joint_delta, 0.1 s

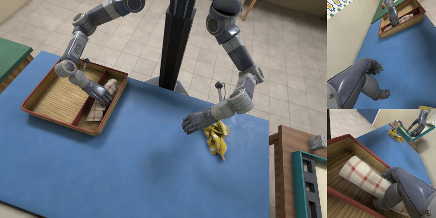R joints 62 62 -83 74 98 -82 -82, 466 -264 31, 1 0 -100, 0 100 0, 64, tips 15 7 124, 21 87 125, 4 86 125, -13 86 122, -28 87 109. L joints 57 63 -64 87 85 -84 -40, 507 234 152, -1 0 -100, -48 88 0, 60, tips 14 -9 125, 21 -84 125, 4 -84 126, -13 -85 122, -27 -87 109. Torso joints 541. Base. Camera 814 121 817, -45 -5 -89, -29 95 9

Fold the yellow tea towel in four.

R500500500500500500500498t500501500i500499500m500500500r500501500l500500500 L500500500500500500500499t500500500i500500500m500500500r500500500l499500500 B500500500
